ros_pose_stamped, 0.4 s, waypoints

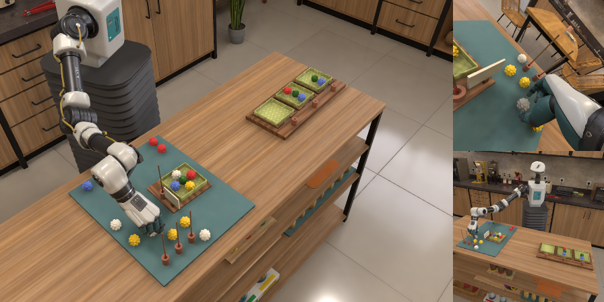R 555 -625 41, 0 1 -100, 99 -16 0, 23, tips 15 21 124, 15 73 125, 6 44 74, -10 41 66, -22 39 59. Base. Camera 1032 -1231 1095, -26 66 -71, 93 36 0
pose: {position: {x: 0.5550, y: -0.6254, z: 0.0412}, orientation: {x: -0.763, y: -0.647, z: -0.002, w: 0.002}}
gripper: {position: 0.0227}
thumb: {thumb_x: 0.0150, thumb_y: 0.0207, thumb_z: 0.1244}
index: {index_x: 0.0151, index_y: 0.0732, index_z: 0.1249}
middle: {middle_x: 0.0063, middle_y: 0.0437, middle_z: 0.0740}
ring: {ring_x: -0.0099, ring_y: 0.0407, ring_z: 0.0658}
little: {little_x: -0.0216, little_y: 0.0393, little_z: 0.0594}
base: {forward: 0.0000, left: 0.0000, turn_left: 0.000}

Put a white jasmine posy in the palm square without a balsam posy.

pose: {position: {x: 0.5552, y: -0.6256, z: 0.0280}, orientation: {x: -0.763, y: -0.647, z: -0.001, w: -0.001}}
gripper: {position: 0.0143}
thumb: {thumb_x: 0.0151, thumb_y: 0.0269, thumb_z: 0.1244}
index: {index_x: 0.0152, index_y: 0.0673, index_z: 0.1250}
middle: {middle_x: 0.0063, middle_y: 0.0437, middle_z: 0.0742}
little: {little_x: -0.0214, little_y: 0.0386, little_z: 0.0590}
base: {forward: -0.0002, left: -0.0001, turn_left: -0.001}
